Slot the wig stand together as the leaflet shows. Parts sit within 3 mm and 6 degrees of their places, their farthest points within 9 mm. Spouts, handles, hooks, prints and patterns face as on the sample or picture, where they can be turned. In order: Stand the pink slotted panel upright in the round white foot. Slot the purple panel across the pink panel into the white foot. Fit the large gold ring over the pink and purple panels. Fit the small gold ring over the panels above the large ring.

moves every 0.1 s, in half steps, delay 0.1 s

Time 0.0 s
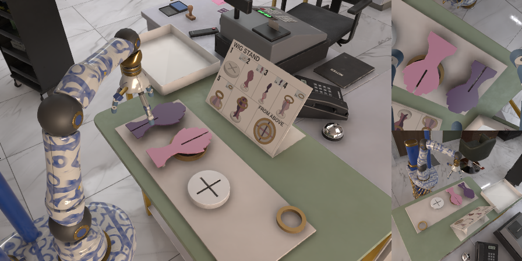C544 R448696478500600499441500581142t500418647i571541647m429541647e422633401

hold
B500502500
B498506500
B497513500
B495519500
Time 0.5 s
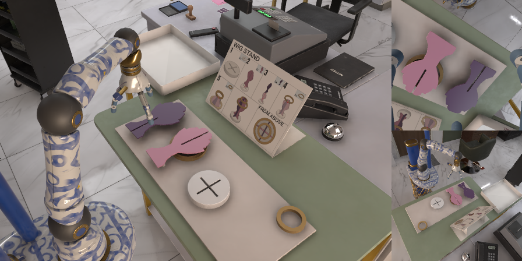C544 R446696479499600499441500581142t500418647i571541647m429541647e420633403

B494525500
B493530500
B492534500
B490537500
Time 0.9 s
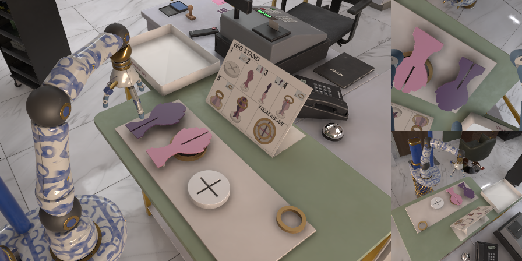C544 R436696488500600499441500581142t500418647i571541647m429541647e411633411

B490540500
B490542500
B489543500
B489542500
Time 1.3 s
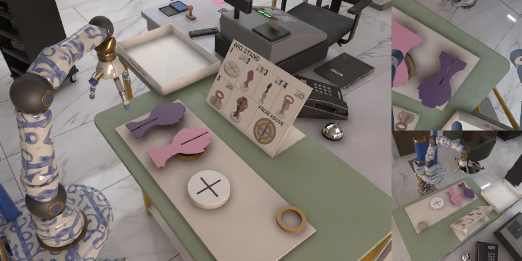C544 R422696500500600499441500581142t500418647i571541647m429541647e396633423

B490541500
B491538500
B491535500
B492531500
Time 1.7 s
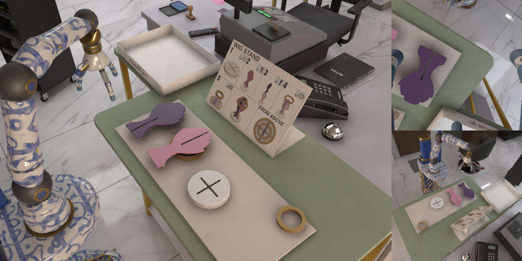C544 R410696510500600499441500581142t500418647i571541647m429541647e386633432

B493526500
B495521500
B497515500
B498509500
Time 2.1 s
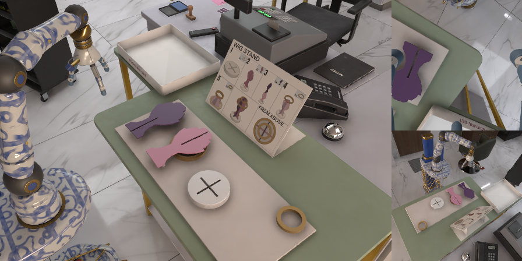C544 R401696517500600499441500581142t500418647i571541647m429541647e376633441

hold
hold
hold
hold
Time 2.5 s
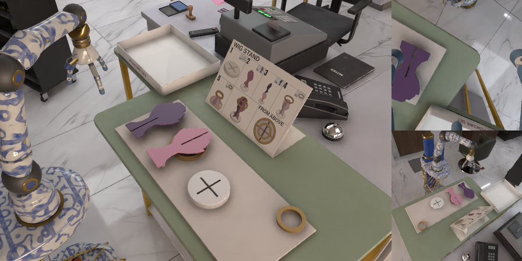C544 R401696518500600499441500581142t500418647i571541647m429541647e375633441

hold
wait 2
Rt500497498i503502498m497502498
Rt500488493i511506494m489506494
Rt500479486i519511487m481511487
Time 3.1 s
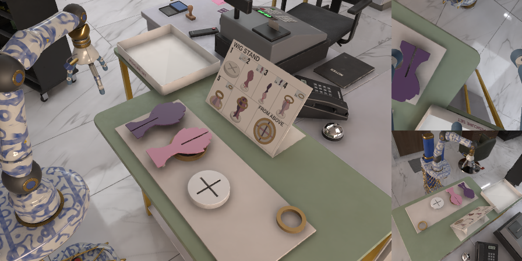C544 R401696518500600499441500581142t500414644i574543645m426543645e375633441

Rt500477483i521512484m479512484
hold
hold
hold
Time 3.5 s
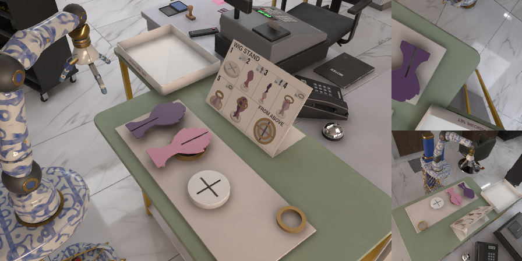C544 R401696518500600499441500581142t500391628i594554630m406554630e375633441

hold
R513504496500498500500t500502501i499499501m501499501
R527508492500494500500t500507506i493496505m507496505
R553518485500484500500t500512509i489494508m511494508
